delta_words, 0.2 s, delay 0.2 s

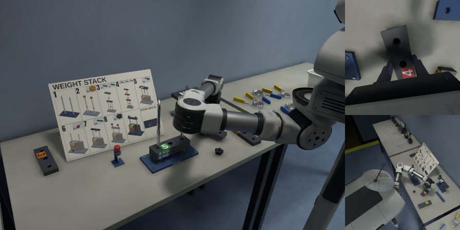R 189 624 991, 0 100 0, 59 0 81, 50. Base. Camera 652, 2 49 87, 100 -4 0

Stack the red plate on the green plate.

R left 40 up 86 near 1 cw 21 close 10 B500500500
